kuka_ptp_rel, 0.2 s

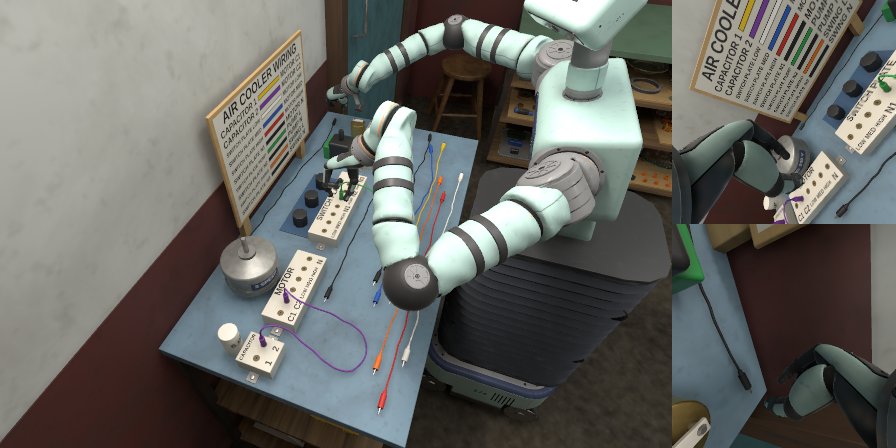R joints 92 53 -94 72 64 -65 64, 705 -302 837, 8 -50 -86, 99 13 3, 12, tips 13 22 105, 13 56 105, 6 37 62. L joints 62 65 -27 129 105 -140 105, 490 258 986, 0 26 -97, -100 0 0, 12, tips 12 -22 104, 13 -57 105, 5 -36 62. Torso joints 180. Base. Camera 259 848 1581, 25 -63 -74, -93 -36 -2

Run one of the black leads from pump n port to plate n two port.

R: PTP_REL {A1 0.13, A2 -2.72, A3 -2.00, A4 -0.39, A5 -3.91, A6 -5.07, A7 1.48}
L: GRIP(12.0)
